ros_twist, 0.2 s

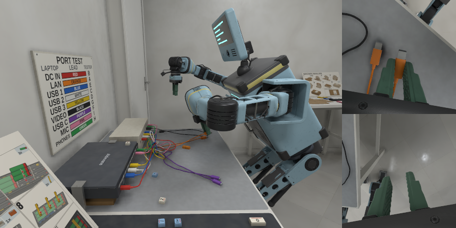R 511 -260 207, 3 2 -100, 35 -94 0, 23. L 350 99 55, -31 -15 -94, -44 90 0, 14. Base. Camera 513 1049 398, 2 -97 -25, -100 -2 -3

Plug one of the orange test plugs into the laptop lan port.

right_twist: {linear: {x: 0.000, y: 0.000, z: 0.000}, angular: {x: 0.00, y: 0.00, z: 0.00}}
right_gripper: {position: 0.023}
left_twist: {linear: {x: 0.075, y: 0.032, z: 0.211}, angular: {x: 0.00, y: -0.01, z: 0.52}}
left_gripper: {position: 0.000}
cmd_vel: {linear: {x: 0.000, y: 0.000}, angular: {z: 0.00}}
